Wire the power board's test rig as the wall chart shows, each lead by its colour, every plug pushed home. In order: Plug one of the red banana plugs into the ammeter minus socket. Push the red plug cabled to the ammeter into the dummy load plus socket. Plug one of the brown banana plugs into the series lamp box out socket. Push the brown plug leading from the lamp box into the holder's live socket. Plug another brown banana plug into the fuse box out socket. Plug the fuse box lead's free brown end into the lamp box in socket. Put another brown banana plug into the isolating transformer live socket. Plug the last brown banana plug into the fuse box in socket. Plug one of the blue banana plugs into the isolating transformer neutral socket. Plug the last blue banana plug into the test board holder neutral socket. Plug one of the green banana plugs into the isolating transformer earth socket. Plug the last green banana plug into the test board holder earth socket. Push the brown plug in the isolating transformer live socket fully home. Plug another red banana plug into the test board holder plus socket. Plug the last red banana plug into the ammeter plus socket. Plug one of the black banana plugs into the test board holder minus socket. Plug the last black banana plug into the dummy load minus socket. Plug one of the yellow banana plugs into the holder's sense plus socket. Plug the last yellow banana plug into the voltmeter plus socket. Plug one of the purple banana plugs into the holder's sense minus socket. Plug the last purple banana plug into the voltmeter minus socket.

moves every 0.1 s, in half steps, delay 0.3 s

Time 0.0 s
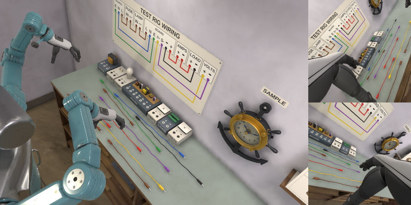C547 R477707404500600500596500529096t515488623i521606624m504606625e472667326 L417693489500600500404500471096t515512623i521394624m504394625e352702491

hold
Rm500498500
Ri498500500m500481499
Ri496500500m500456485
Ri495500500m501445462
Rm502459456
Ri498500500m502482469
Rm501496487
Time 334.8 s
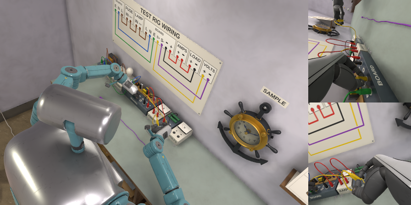C547 R537745442469550581593500536001t518534606i519556608m507545564e554733328 L508766510541586530428511568000t509461623i516443627m507455563e425703469

hold
hold
L500500500t505482493i503521491
L502502500t502494498i501507498
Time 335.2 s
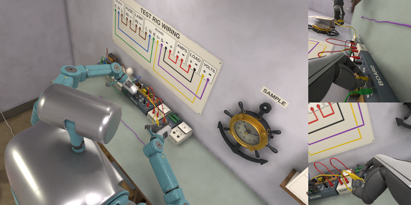C547 R537745443469550581593500536001t518534606i519556608m507545564e554733328 L508765510540587530428510568000t510462624i517443626m507455563e425702469

Lt500501500i500499500
R502500499502500500500 L500502502i500498500
R515498491504498501500 Lt501501500i500498500
R530496480507496504500 Lt501502500i500498500
R549492467511494505500 L497494497t501506500i499495499m500500502
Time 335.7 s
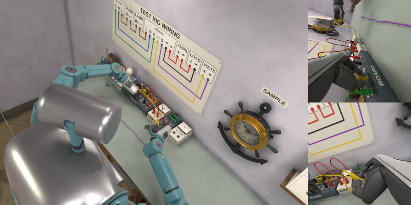C547 R537745442469550581593500536001t518534606i519556608m507545564e554733328 L508765510540587530428510568001t510464624i517442627m507455563e425702469

R567490455515492506500e534484428 L493486494t503509500i499491498m500499504
R574488448517492508500e536478420 L486470488t504507501i499493499m500501505
R576486449517492508500e527478424 L484458482i499497500m500502507
R564488458515494508500e517480438 L494454468497502497500
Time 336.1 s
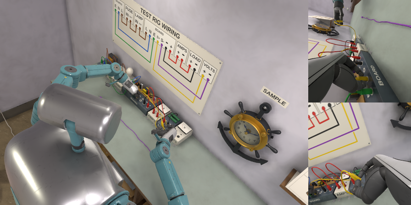C547 R544743437465544583592500539001t518534606i519556608m507545564e557733321 L508764510540587530427510568006t511468624i516438626m507455564e425702469

R547492468511496505500 L508456452493506494500t501500500m500501504
R525498483 L528462435490508491500i500501500
R510500494502498500500 L544464420488510489500m500500502
L550466413489510487500
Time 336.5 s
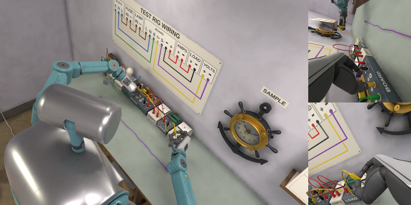C547 R558740428459533585590500543001t518534606i519556608m507545564e563728305 L506756505541587529428511569013t514473625i515433626m507457572e417697470

L552466414489512487500e508498502
L552466414486512488500e514496501
L552466412486512488500e520498503
L551466411488510489500
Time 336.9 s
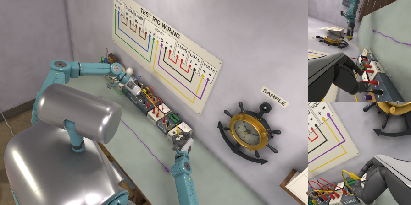C547 R561740426458531585590500544001t518534606i519556608m507545564e563727302 L515748488550585519434522572013t515473624i515433626m507457574e414696470

L551468411489510487500
L552464414487512486500
L552466414486512488500
L552468414488510489500e540506497
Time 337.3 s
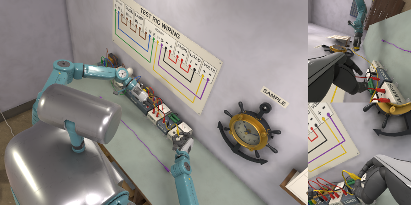C547 R561740426458531585590500544001t518534606i519556608m507545564e563727302 L526741468557581507442534575013t515473624i515433626m507457574e418695470

L552466414489510487500e542508496
L552466414489512487500e545522493
L552472416488512489500e550528490
L553484427490508489500e553524486
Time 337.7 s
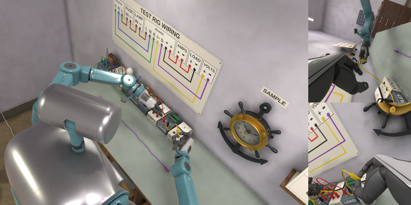C547 R561740426458531585590500544001t518534606i519556608m507545564e563727302 L538733449564576496452545575013t515473624i515433626m507457574e425697470

L552498439492506492500
L547514458
L541526475
L534526488
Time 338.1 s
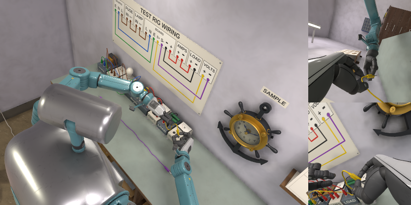C547 R561740426458531585590500544001t518534606i519556608m507545564e563727302 L549728432570570485461554575013t515473624i515433626m507457574e436702468

L525522492
L516516496
L511510498
L506506499
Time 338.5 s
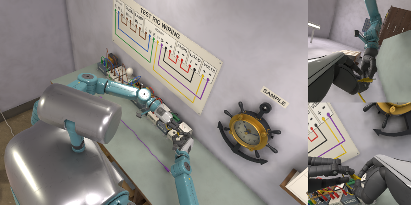C547 R561740426458531585590500544001t518534606i519556608m507545564e563727302 L557733427570569483463556574013t515473624i515433626m507457574e446706464

hold
hold
hold
L498500500504500501500t500495500i500506500
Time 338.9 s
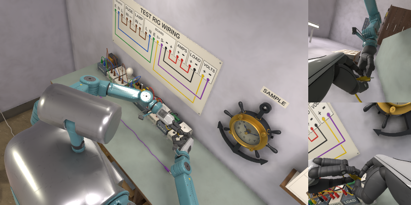C547 R561740426458531585590500544001t518534606i519556608m507545564e563727302 L559735426570569483463556574013t515473624i515433626m507457574e448708462

L498500500508500502500
Lt500495500i500506500
Lt501495500i501506500
Lt500495500i501506500
Lt500495500i501506500
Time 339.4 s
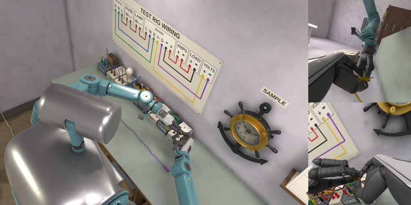C547 R561740426458531585590500544001t518534606i519556608m507545564e563727302 L559735426570570485462553576007t515469625i515437626m507457574e448707463

Lt500498499i500504499
Lt501493498i501508497m500500499
Lt501488496i502513495m500500497
Lt501487495i502513494
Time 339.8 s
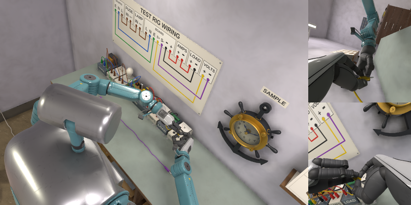C547 R561740426458531585590500544001t518534606i519556608m507545564e563727302 L559735426570570486462553576001t515465625i516442626m507457574e448707463

Lt501485495i502514495m500500497
Lm500500497
Rt500502499i500497498 Lt501486496m500500497
Rt500501500i500499500 Lm500500497
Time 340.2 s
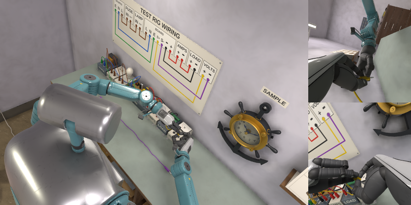C547 R560740426458531585590500544001t518534606i519556608m507545564e563727302 L559735426570570486462553576000t515465624i516444626m507457571e448707463

Rt500499500i500501500
Rt500498500i500502500 Lm500500497
Rt500498500i500502500
Rt500497500i500503500m500500501 Lm500500497
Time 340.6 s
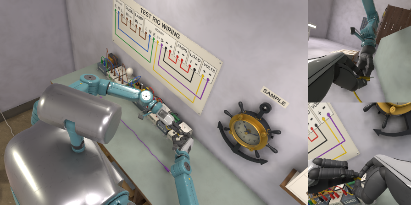C547 R561740426458531585590500544001t518534606i519556608m507545564e563727302 L559735426570570486462553576000t515464624i516443626m507457568e448707463

Rt499493501i499509500m500499505
Rt500495500m500500506
Rt500497500m500500506 Lm500499499
Rm500499505
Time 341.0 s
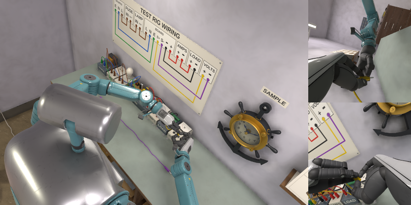C547 R561740426458531585590500544005t518532606i519558608m507545564e563727302 L559735427570570486462553576000t515464624i516444626m507456565e448707463

hold
Rm500499502
Rm500500501
hold
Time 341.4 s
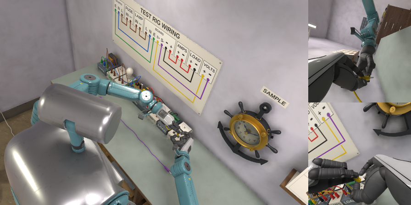C547 R561740426458531585590500544014t518527606i518566608m507544572e563727302 L559735427570570486462553576000t515464624i516444626m507456563e448707463

hold
R500500498
R503498495
R508496485 L500502502502500500500
R514494475500502500500 L500504502503500503500
R524502463494506499500 L498510508509500504500
R535512451489510495500 L495518513517502508500
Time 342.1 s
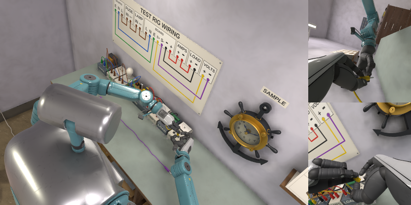C547 R561740426458531585590500544013t518527606i518566608m507543574e563727302 L559735427570570486462553576000t515464624i516444626m507455563e448707463

R542528445483514494500 L493526521524502512500e508460508
R547538444479518493500 L489532526530502513500e512452509
R541540452481516493500 L489536528532504514500e515452506
R532532463485514494500 L489538528533504516500e516456502
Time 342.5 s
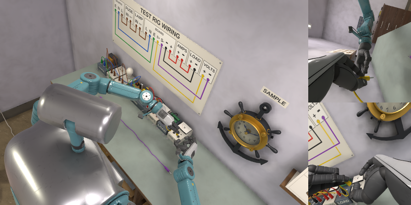C547 R566741418462535586591500541013t518527606i518566608m507543574e564724295 L558737428567574490461546580000t515464624i516444626m507455563e449704464

R520518478491508496500 L491536529533502516500e519458498
R508508492495504497500 L493536529531502516500e524464496
R502504499 L499534531526502512500e522478493
R500500500500500500500 L507530531518502509500e521494491
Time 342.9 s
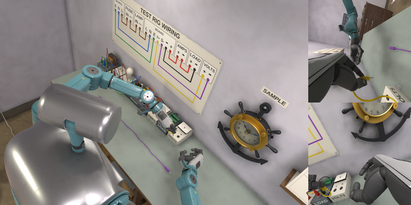C547 R575749408474548584596501530013t518527606i518566608m507543574e565722288 L556745435559580506459523589000t515464624i516444626m507455563e452694465

L520524530511502505500e524510487
R500500500 L526522527e527522484
L529520526
L527516523
